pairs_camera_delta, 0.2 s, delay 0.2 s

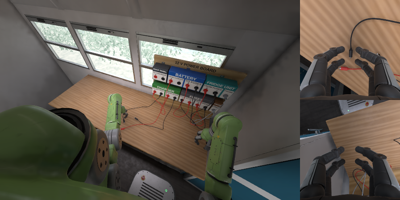R 316 257 615, 1 64 77, -79 -46 39, 26, tips 19 -21 147, 18 21 147, -18 21 147, -18 -21 146. L -248 144 911, -3 59 81, 94 -26 22, 26, tips 18 21 147, 18 -21 147, -18 -22 147, -18 21 147. Base. Camera 857, 0 -65 -76

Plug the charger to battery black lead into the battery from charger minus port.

R: position x=+0 y=+0 z=+0 grip=+1 index index_x=+0 index_y=+0 index_z=+0 middle middle_x=+0 middle_y=+0 middle_z=+0 ring ring_x=+0 ring_y=+0 ring_z=+0 | L: position x=-1 y=+1 z=+2 rotation rx=+0.2 ry=+0.1 rz=+0.3 grip=-1 thumb thumb_x=+0 thumb_y=+0 thumb_z=+0 index index_x=+0 index_y=+0 index_z=+0 middle middle_x=+0 middle_y=+0 middle_z=+0 ring ring_x=+0 ring_y=+0 ring_z=+0 | base forward=+0 left=+0 turn_left=+0.0
